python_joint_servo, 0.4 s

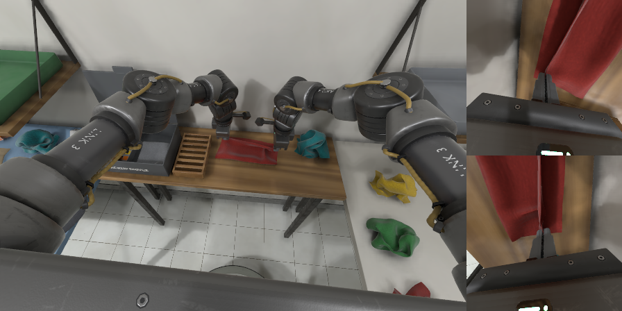R joints 83 3 -120 55 -57 6 57, 638 -116 33, 10 0 -99, 99 0 10, 2. L joints 80 -2 -115 41 -58 3 48, 677 95 33, 20 0 -98, -98 1 -20, 2. Torso joints 794. Base. Head 6 54. Camera 123 7 680, 58 6 -81, 10 -99 0
right.servo_j([1.457, 0.048, -2.099, 0.955, -1.003, 0.112, 0.998])
right.gripper.move(0.002)
left.servo_j([1.392, -0.038, -2.001, 0.712, -1.015, 0.047, 0.840])
left.gripper.move(0.002)
torso.move(0.794)
base.move(0.000, 0.000, 0.000)
head.move(0.100, 0.951)

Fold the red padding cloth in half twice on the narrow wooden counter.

right.servo_j([1.435, 0.023, -2.119, 0.873, -0.989, 0.144, 0.961])
right.gripper.move(0.000)
left.servo_j([1.358, -0.106, -2.051, 0.536, -0.991, 0.127, 0.777])
left.gripper.move(0.000)
